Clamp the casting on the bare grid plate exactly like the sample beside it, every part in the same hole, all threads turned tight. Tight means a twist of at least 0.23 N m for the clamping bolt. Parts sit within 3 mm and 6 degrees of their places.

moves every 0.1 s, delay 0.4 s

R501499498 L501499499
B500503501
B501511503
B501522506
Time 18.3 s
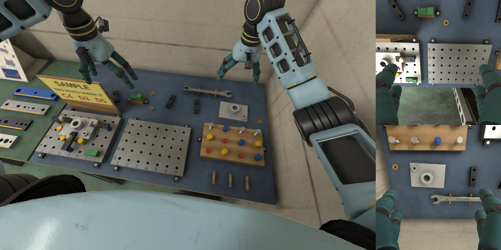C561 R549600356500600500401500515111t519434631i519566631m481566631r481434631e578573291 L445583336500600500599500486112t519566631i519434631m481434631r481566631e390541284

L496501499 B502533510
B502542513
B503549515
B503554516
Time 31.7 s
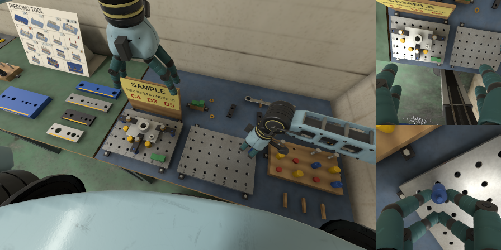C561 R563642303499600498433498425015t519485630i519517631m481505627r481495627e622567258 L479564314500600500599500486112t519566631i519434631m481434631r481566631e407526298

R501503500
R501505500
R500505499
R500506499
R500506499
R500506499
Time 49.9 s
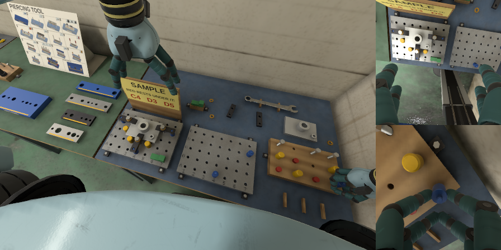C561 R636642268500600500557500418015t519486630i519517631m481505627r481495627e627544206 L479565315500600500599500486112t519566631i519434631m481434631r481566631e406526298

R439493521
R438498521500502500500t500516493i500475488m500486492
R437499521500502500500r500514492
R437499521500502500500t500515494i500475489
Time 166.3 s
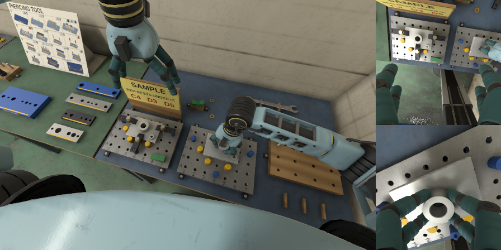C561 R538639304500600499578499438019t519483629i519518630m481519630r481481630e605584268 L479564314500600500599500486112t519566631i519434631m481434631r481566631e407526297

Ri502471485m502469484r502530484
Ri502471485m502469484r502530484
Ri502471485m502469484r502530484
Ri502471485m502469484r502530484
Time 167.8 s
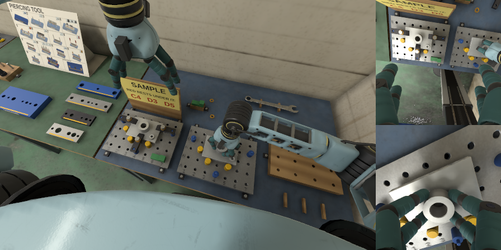C561 R537642304500600499578500438025t520480630i519522630m481522630r481478630e604586268 L479565315500600500599500486112t519566631i519434631m481434631r481566631e407526298

R504459516500511500500t500501500
R506455527500517500500t500499500i500501500m500501500r500499500
R508453535499521500500t499498501i500502500e493479521
R509453539500524500500t499497502i500502501r500498501e495467524
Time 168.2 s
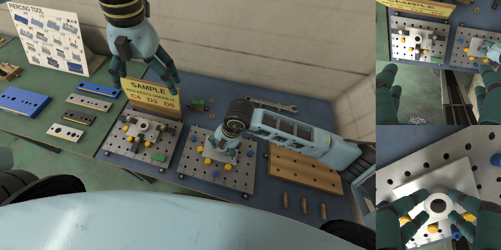C561 R537638304500600500578500437026t519479630i519522630m481523630r481478630e605584269 L479564314500600500599500486112t519566631i519434631m481434631r481566631e407526298

R509455540500525500500t499497501m500501501e495462524
R509458539500525500500i500501501e495462521
R508467534500521500500t500499500e493470517
R507479526501517499500m500501500e493480512
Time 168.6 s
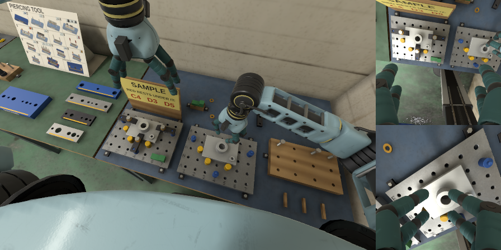C561 R539622312500600500565500424027t519479630i519522630m481522630r481478630e604579274 L479564315500600500599500486112t519566631i519434631m481434631r481566631e407526298

R505491517501511499500
R502497508501506500500
R501499502
hold
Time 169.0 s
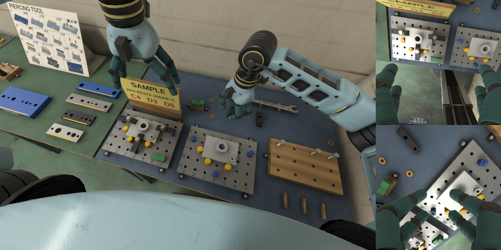C561 R542608326500600499539499408031t518476631i519524631m481524631r481476631e602566282 L479565314500600500599500486112t519566631i519434631m481434631r481566631e407526298

hold
R500497499 L500497499
R500492499e499492501 L500492499e501492500
R500486499e499485501 L500486499e501486500
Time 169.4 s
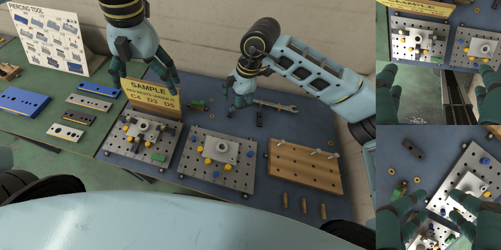C561 R543605331500600500530500405031t519476631i519524631m481524631r481476631e601564283 L479565314500600500599500486112t519566631i519434631m481434631r481566631e407526297

R500484498e499483500 L500484498e501484501
R500489498 L500489498e501489501
hold
hold
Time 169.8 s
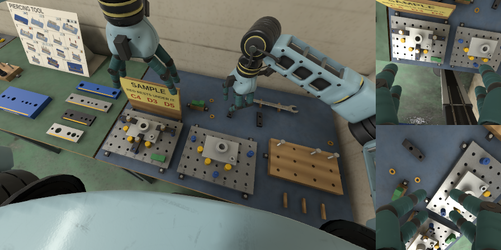C561 R543605331500600500530500405031t519476631i519524631m481524631r481476631e601564283 L479564314500600500599500486112t519566631i519434631m481434631r481566631e407526297

hold
B500502500
B500511500
B500525500
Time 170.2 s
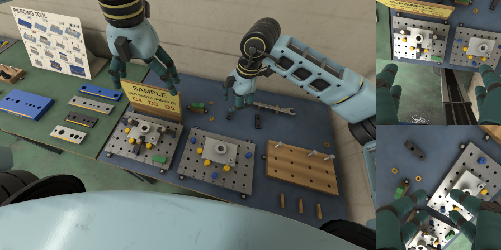C561 R543605331500600500530500405031t519476631i519524631m481524631r481476631e601564283 L479565314500600500599500486112t519566631i519434631m481434631r481566631e407526298

L495500499 B500538501
B499546501
B499550501
B500549501
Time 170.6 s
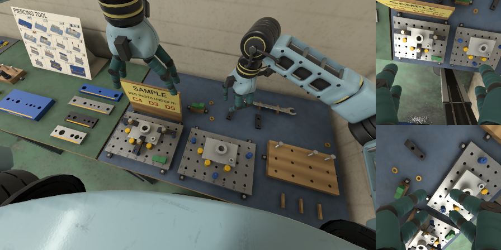C561 R542605331499600500530500405031t519476631i519524631m481524631r481476631e599564283 L479564314500600500599500486112t519566631i519434631m481434631r481566631e405526298

R504500498 B500543501
B500533501
B500519501
hold
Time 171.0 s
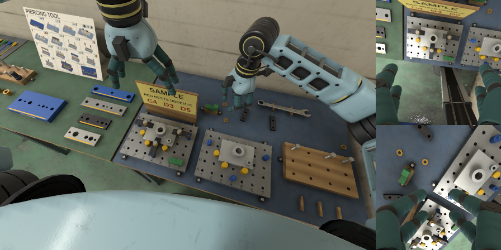C561 R542605331500600500530500405031t519476631i519524631m481524631r481476631e601564283 L479565314500600500599500486112t519566631i519434631m481434631r481566631e407526297

hold
hold
hold
hold
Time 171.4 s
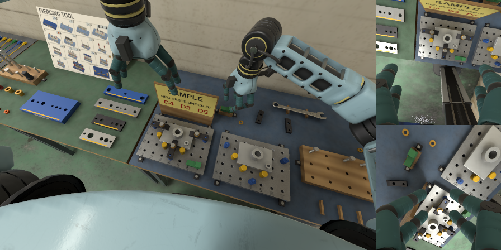C561 R544605331500600500530500405031t519476631i519524631m481524631r481476631e604564282 L480565314501600500599499486112t519566631i519434631m481434631r481566631e409526297

hold
hold
hold
hold
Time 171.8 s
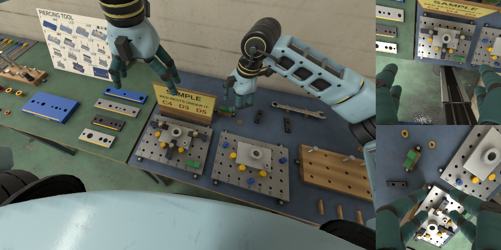C561 R543605331500600500530500405031t519476631i519524631m481524631r481476631e600564283 L479564314500600500599500486112t519566631i519434631m481434631r481566631e405526298

R503507504500503500500
R503515511500507500500
R505526519500513500500
R508534526500517500500
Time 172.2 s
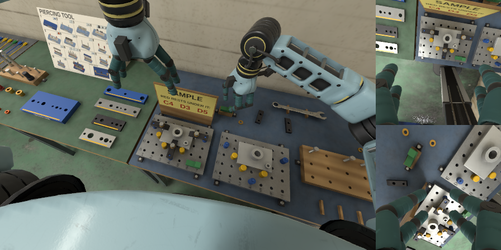C561 R543605331500600500530500405031t519476631i519524631m481524631r481476631e601564283 L479564314500600500599500486112t519566631i519434631m481434631r481566631e407526297

R510541531501520500500
R512545534501522500500
R512547535501523500500
R511548534502523500500
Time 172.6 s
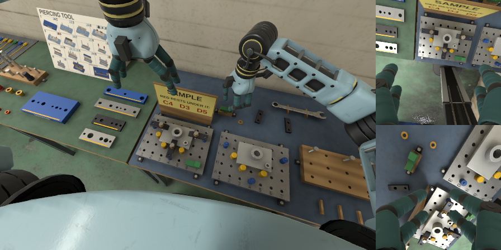C561 R544610335500600499522499403031t519476631i519524631m481524631r481476631e600565284 L479564314500600500599500486112t519566631i519434631m481434631r481566631e407526298

R510546531502520499500
R508543526502517499500
R506535518502512499500
R504527510502508500500
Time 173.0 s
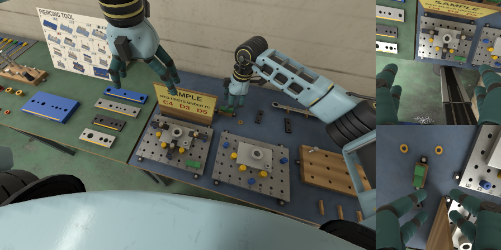C561 R548626347499600498496498400031t519476631i519524631m481524631r481476631e593570286 L479564314500600500599500486112t519566631i519434631m481434631r481566631e407526297

R502516504
hold
hold
hold
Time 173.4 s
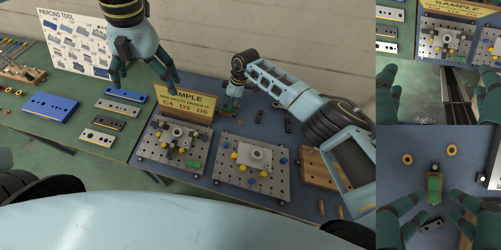C561 R551641357500600499475499403031t519476631i519524631m481524631r481476631e583574289 L479564314500600500599500486112t519566631i519434631m481434631r481566631e407526297

R500508498
R500516498
R500521498
R500520499
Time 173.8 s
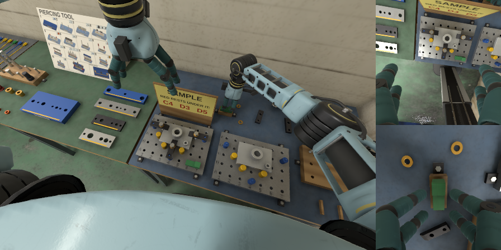C561 R551645359500600500471500404031t519476631i519524631m481524631r481476631e581575289 L479564314500600500599500486112t519566631i519434631m481434631r481566631e407526297

R501513499
hold
hold
hold
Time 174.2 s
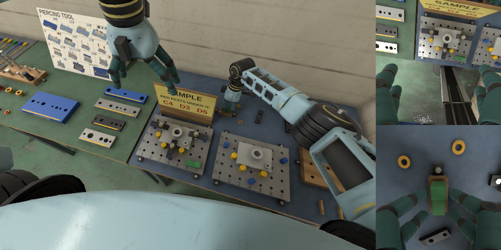C561 R551650358500600500471500404031t519476631i519524631m481524631r481476631e579577289 L479564314500600500599500486112t519566631i519434631m481434631r481566631e407526297

Rt500506500i500494500m500494500r500506500
Rt500511500m500489500r500510500
Rt500505500r500505500
Rt500505500i500494500m500495500r500505500
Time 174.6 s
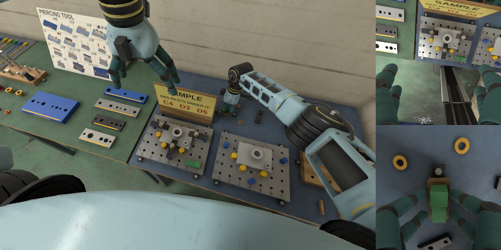C561 R551654359500600500471500404031t519476631i519524631m481524631r481476631e577578289 L479564314500600500599500486112t519566631i519434631m481434631r481566631e407526297

Rt500503499i500494498m500495498r500505498
Rt500511496i500484494m500484493r500516494
Rt500517492i500475488m500474487r500526488
Rt500518492i500474487m500474487r500526487
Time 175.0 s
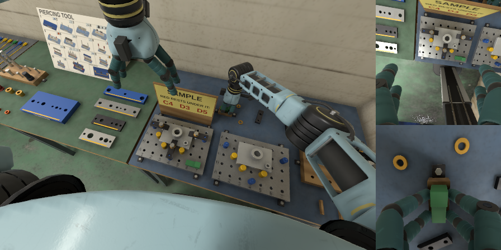C561 R551653359500600500472500404019t518483631i519518632m481518632r481482631e577578289 L479564314500600500599500486112t519566631i519434631m481434631r481566631e407526297

R500497498i500475488r500525488
R500489498m500474487
R501478498i500474487m500473486r500525487
R505469495
R512465491
R525469482
R539476474
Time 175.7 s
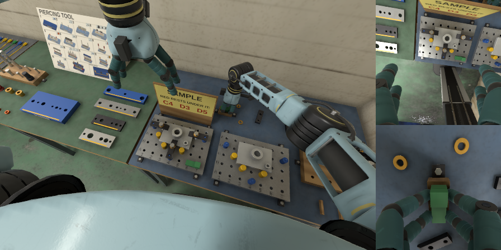C561 R551653358500600500471500404016t519485630i519517631m481517631r481484631e577577288 L479564314500600500599500486112t519566631i519434631m481434631r481566631e407526297

R549486467
R553493464
R553497461
R551498459
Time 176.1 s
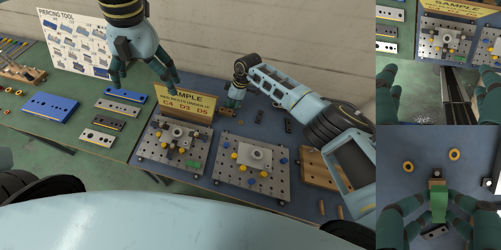C561 R555642356500600501471501404016t518485630i519517631m481516631r481484631e588574286 L479564314500600500599500486112t519566631i519434631m481434631r481566631e407526297

R548499456
R543500452
R537500447
R531499443
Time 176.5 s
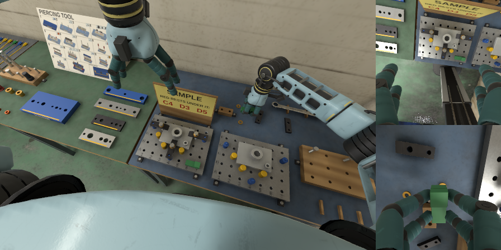C561 R572638344500600501471501404016t518485630i519517631m481516631r481484631e606573275 L479564314500600500599500486112t519566631i519434631m481434631r481566631e406526297

R524499440
R516499437
R508499436
R501499435
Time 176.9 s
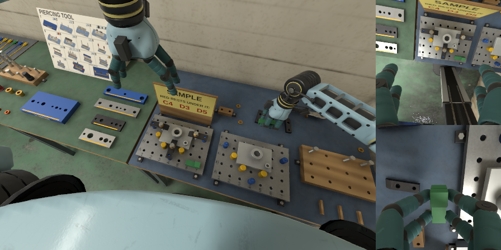C561 R588639328500600501471501404016t518485630i519517631m481516631r481484631e620570259 L479564314500600500599500486112t519566631i519434631m481434631r481566631e406526297

R495500435
R490500435
R487502436
R486505438
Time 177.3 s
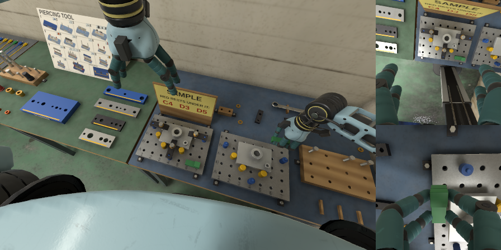C561 R595638307500600501471501404016t518485630i519517631m481516631r481484631e628563240 L479564314500600500599500486112t519566631i519434631m481434631r481566631e406526298

R487513445499500500500
R488520455
R492523471
R496520484
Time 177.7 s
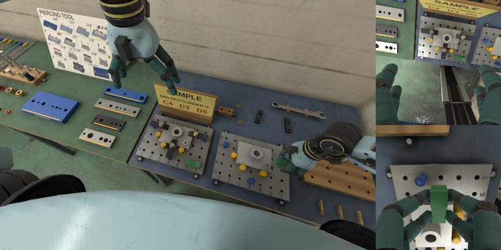C561 R593639285500600501472501404016t518485630i519517631m481516631r481484631e631553225 L479564315500600500599500486112t519566631i519434631m481434631r481566631e406526298

R498512493
R499505497
hold
R499499499
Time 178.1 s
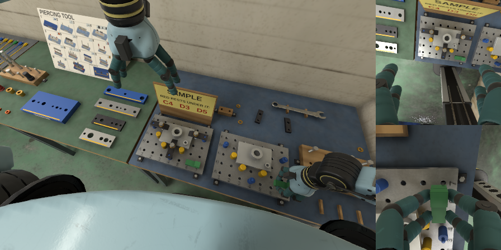C561 R589645268500600501471501404016t518485630i519517631m481516631r481484631e630548220 L479564315500600500599500486112t519566631i519434631m481434631r481566631e407526298

hold
hold
hold
hold
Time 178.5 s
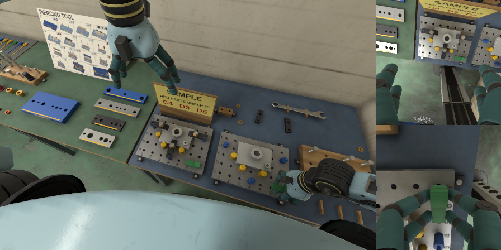C561 R589649267500600500472500404016t518485630i519517631m481516631r481484631e630549220 L479564315500600500599500486112t519566631i519434631m481434631r481566631e406526298

R499499500
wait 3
R499499499500499500500
R499501499
R499503499499499501500
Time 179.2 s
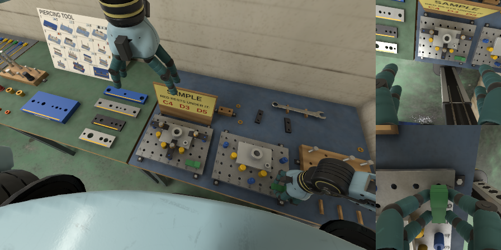C561 R589649267500600500472500404016t518485630i519517631m481516631r481484631e630550220 L479564315500600500599500486112t519566631i519434631m481434631r481566631e407526298

R499504499
R499505499
R499506499
R499506499
R499505499
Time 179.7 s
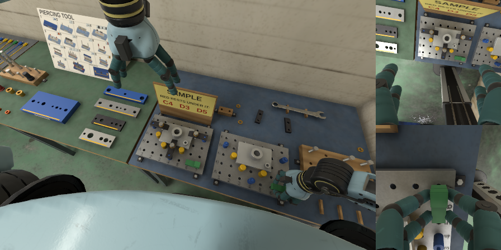C561 R589650267499600500472499404016t518485630i519517631m481516631r481484631e630550221 L479564315500600500599500486112t519566631i519434631m481434631r481566631e407526298

R499505499
R499505499
R499504499
hold
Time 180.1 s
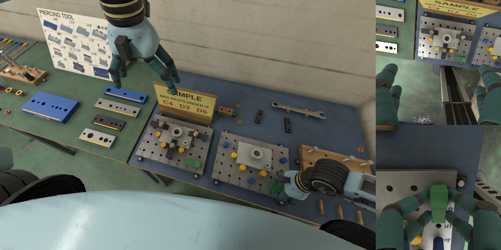C561 R589652267499600499473499404016t518485630i519517631m481516631r481484631e631552222 L479564315500600500599500486112t519566631i519434631m481434631r481566631e406526298

R499500499
hold
hold
R499500499t500508497i500486494m500485494r500514494
